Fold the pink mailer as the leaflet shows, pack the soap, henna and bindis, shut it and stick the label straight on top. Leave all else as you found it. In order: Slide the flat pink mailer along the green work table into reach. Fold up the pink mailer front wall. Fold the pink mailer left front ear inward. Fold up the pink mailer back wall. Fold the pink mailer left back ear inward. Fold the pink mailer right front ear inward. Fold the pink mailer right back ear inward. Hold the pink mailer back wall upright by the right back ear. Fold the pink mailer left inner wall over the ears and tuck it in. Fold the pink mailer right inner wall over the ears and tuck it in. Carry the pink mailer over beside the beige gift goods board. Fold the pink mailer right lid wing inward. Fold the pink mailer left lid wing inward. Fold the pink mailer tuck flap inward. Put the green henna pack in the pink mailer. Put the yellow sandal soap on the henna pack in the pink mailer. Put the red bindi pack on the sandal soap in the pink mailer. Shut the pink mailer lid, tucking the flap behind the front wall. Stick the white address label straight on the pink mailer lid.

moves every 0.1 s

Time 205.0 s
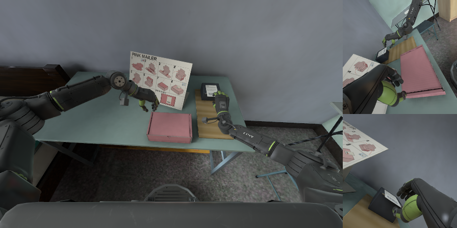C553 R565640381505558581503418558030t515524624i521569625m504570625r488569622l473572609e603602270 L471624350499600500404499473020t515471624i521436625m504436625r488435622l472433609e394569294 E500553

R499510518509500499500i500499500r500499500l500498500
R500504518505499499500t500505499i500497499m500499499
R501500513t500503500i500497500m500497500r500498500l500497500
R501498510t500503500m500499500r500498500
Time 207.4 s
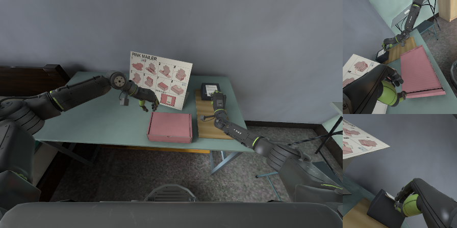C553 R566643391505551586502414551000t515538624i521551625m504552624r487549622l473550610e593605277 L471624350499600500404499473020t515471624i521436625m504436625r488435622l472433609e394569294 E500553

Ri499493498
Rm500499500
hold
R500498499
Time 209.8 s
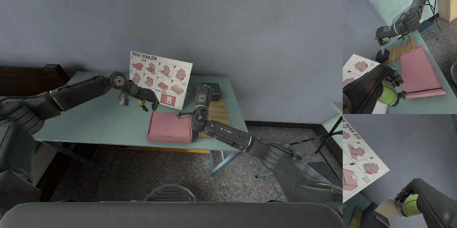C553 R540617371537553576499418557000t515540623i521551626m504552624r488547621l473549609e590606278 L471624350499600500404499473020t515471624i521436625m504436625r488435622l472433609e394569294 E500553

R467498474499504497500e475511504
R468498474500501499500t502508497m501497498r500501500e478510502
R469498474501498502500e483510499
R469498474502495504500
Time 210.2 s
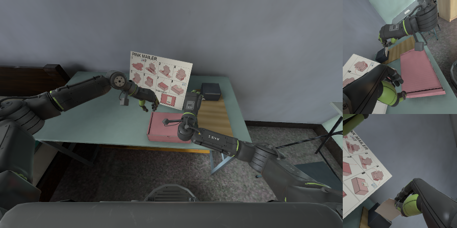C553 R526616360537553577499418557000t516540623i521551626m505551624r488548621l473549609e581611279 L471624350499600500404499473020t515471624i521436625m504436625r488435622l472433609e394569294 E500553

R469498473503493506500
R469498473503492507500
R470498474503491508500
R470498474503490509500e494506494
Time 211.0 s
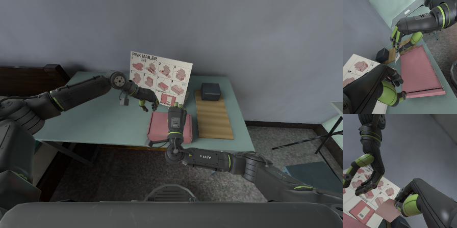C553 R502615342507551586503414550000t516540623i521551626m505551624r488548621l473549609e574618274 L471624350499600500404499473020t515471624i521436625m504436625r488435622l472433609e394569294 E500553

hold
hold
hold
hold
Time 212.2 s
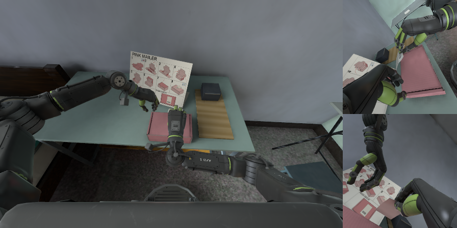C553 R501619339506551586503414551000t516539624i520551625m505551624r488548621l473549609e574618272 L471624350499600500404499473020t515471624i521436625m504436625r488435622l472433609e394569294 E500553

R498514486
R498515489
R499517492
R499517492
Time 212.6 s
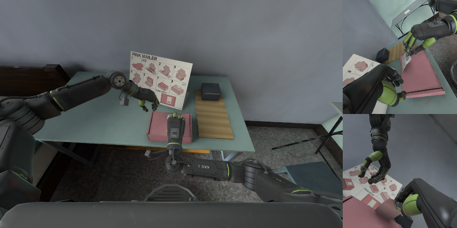C553 R501626335506551586503414551000t516539624i520551625m505551624r488548621l473549609e574621268 L471624350499600500404499473020t515471624i521436625m504436625r488435622l472433609e394569294 E500553

R500517490e499503496
R500516489
R500515490
R500509493
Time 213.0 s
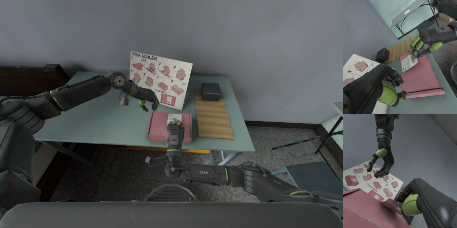C553 R500633331506551586503414551000t516539624i520551625m505551624r488548621l473549609e573622266 L471624350499600500404499473020t515471624i521436625m504436625r488435622l472433609e394569294 E500553

hold
R501499499
hold
R501499498 L504500499
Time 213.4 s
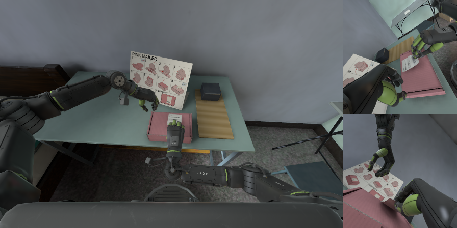C553 R500633331506551586503414551000t516539624i520551625m505551624r488548621l473549609e573623265 L471624350499600500404499473020t515471624i521436625m504436625r488435622l472433609e394569294 E500553

R502501495500499500500 L522503497
R502503492500498500500 L541506496
R502506492 L551507495
R502510494 L551507495
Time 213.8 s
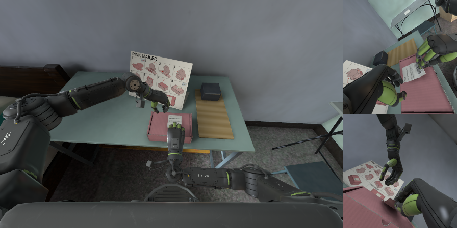C553 R500635328504551586502414551000t516539624i520551625m505551624r488548621l473549609e574623264 L488627349499600500404499474020t515471624i521436625m504436625r488435622l472433609e403571300 E500553

R501512495 L550508495e535504518
R500511496 L546507496
L529503497
R500501499 L510501498
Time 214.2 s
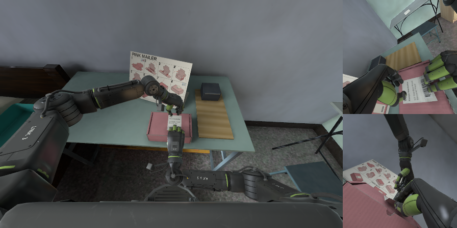C553 R500639327504551586502414551000t516539624i520550625m505551623r488549621l473549609e573624262 L503630347499600500404499474020t515471624i521436625m504436625r488435622l472433609e415573305 E500553

hold
Rt500508498i500495498
hold
hold
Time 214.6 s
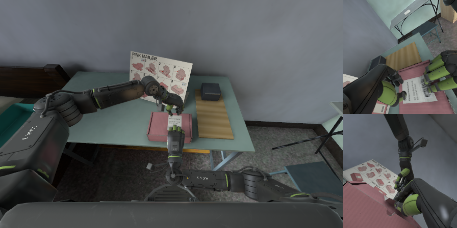C553 R500639327504551586502414551000t516539624i521551625m505551623r488550622l473549609e573624262 L503630347499600500404499473020t515471624i521436625m504436625r488435622l472433609e416573306 E500553

R500500499
R499500499
Rr500498499
hold
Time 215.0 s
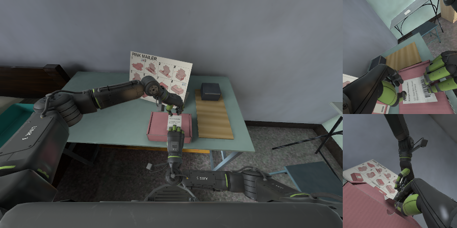C553 R500640327504551586502414551000t516539624i521551625m505551623r488549621l473549609e573624262 L503630347499600500404499473020t515471624i521436625m504436625r488435622l472433609e416573305 E500553

hold
L500517499
L501533498
L501530498
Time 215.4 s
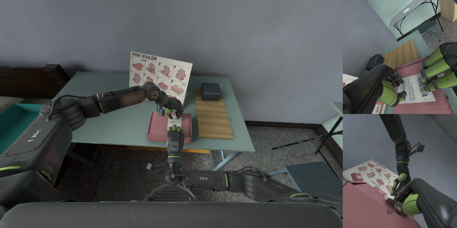C553 R500640327504551586502414551000t516539624i521551625m505551623r488549621l473549609e573624262 L503639347499600500404499473020t515471624i521436625m504436625r488435622l472433609e417577305 E500553

Rr501497499 L500514498
L500507498
L500506497
L500505498
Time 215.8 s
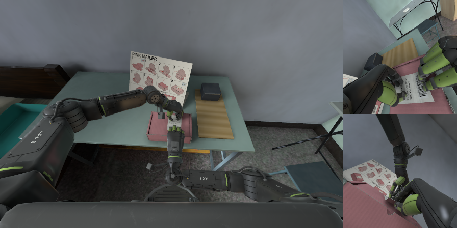C553 R500640327504551586502414551000t516539624i521551625m505551623r488549621l473549609e573624262 L504642347499600500404500473020t515471624i521436625m504436625r488435622l472433609e417580304 E500553

R500499500 L499505498
Li501499501
hold
hold
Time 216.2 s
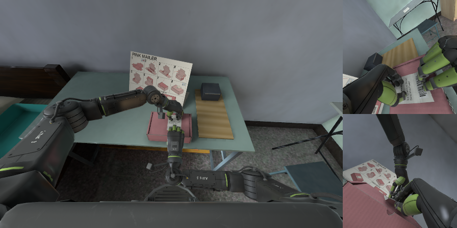C553 R500640327504551586502414551000t516539624i521551625m505551623r488549621l473549609e573624263 L504642347499600500404500473020t515471624i521437625m504436625r488435622l472433609e418580304 E500553

L499506498m499499501
hold
L499507497i500498501
L499508497t500499501
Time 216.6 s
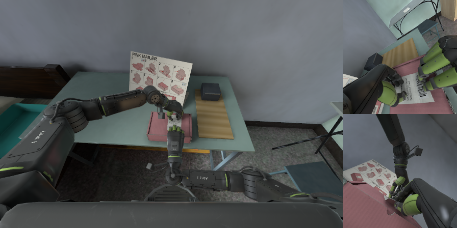C553 R500640328504551586502414551000t516539624i521551625m505551623r488549621l473549609e573624263 L504642348500600500404500473020t515472624i521437625m504436625r488435622l472433609e418580304 E500553

Li500497501
Rt501508497m500499499r500497498 Lm500499501
Lt500499500
Li500497500m501499500
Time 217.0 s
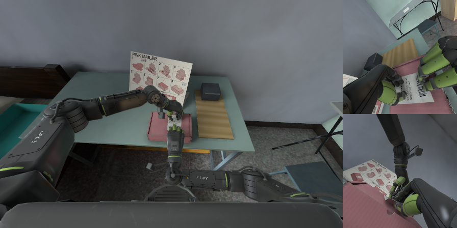C553 R500640328504551586502414551000t515539624i521550625m505551623r488549621l473549609e573624263 L504642348499600500404499473020t515471625i521437626m504436625r488435622l472433609e418580305 E500553

Rt501506498i500497499m500499500
R500498499t500502500i500499500r500499500 Li500496500
R500497500t500499500i500501500m500501500r500502500l500501500
R500497500t500497500i500504500m500504500r500504500l500504500
R500497500t501500500i500501500m500501500r501500500l500501500 Lt500499499
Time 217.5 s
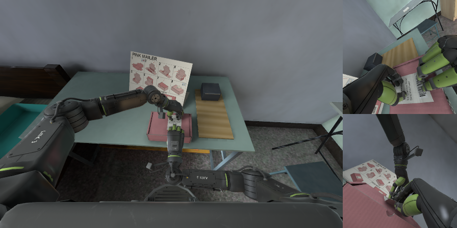C553 R500639328504551586502414551000t515537624i521552625m505552623r488550621l473550609e573624263 L504642348499600500404499473021t515471625i521434625m504435625r488435622l472433609e418580305 E500553

R501497500t500499500i500502500m500502500r500501500l500502500 Li500499501
R501497500t501495500i500507500m500506500r500508500l500506500
R501497499t500491500i500510500m500508501l500514500 Li500498501
R500497498t500491500m500507502r500509500 Lt501492498i500501499m500501500
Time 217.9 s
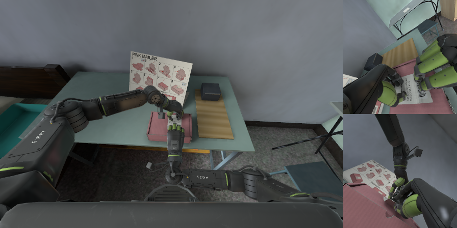C553 R500638328504551586502414551012t516531625i521558625m505558624r488557621l473557609e573624263 L504642348500600500404500473021t515471624i521436625m504436625r488435622l472433609e418580304 E500553

R500498493t499494499m500504501r500507501l500506500 Lt501487497i500504499m500502500
R499499487m500503501l500503500 Lt502484496i500506498m500503499
R499499482 Lt501487497i500506499
R498498481t499501500e501501495 Lt500496499i500501500
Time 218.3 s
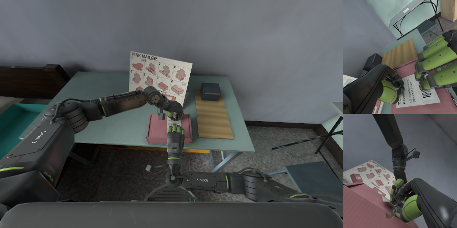C553 R500638324504551586502414551022t515525624i521563626m505563625r488564622l473565610e573624261 L504642347500600500404500474000t516457621i521444622m505441622r488435622l472433609e418580304 E500553

R498499481500499500500t499502500 L497506500500500501500t500504501i500497502
R499500485t500504500 Lt500507502i500496502m499497502
R500500492t500504500 L498507500t499508502i500495502m499496502
R500499497 Lt499508502i500494502
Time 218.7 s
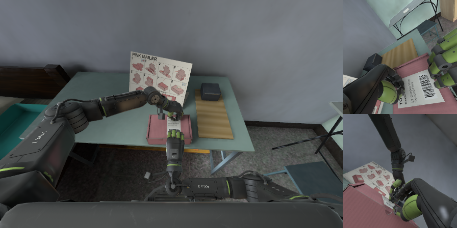C553 R499638319503551586502414551019t515529624i521563626m505563625r488564622l473565610e573625260 L504643348500600500404500474001t516459621i521444622m504441623r488435622l472433609e418581305 E500553

L497508499t499509502
R500500500 Lt499509503i500493503
Lm500495503
Lt499508503
Lm500496502
R500500501 Lt499508502i500493502
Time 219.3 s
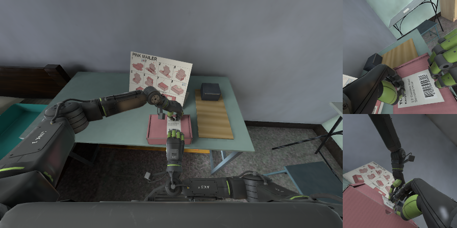C553 R499638319504551586502414551018t515530624i521563626m505563625r488564622l473565610e573625259 L504642348500600500404500474005t516462622i521443623m504440623r488435622l472433609e418581305 E500553

L498508499
hold
Li500493502
Lm500496502
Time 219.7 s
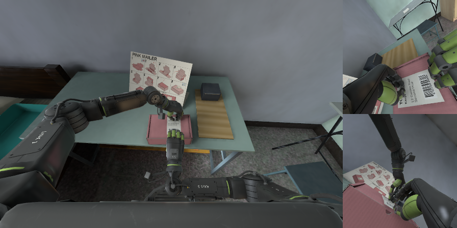C553 R499638319504551586502414551018t515530624i521563626m505563625r488564622l473565610e573625259 L504642348500600500404500474006t516463622i521443623m504440623r488435622l472433609e418581304 E500553

R503493500498499500500
R508483500494498500500
R510480507493497499500
R507486519495498500500
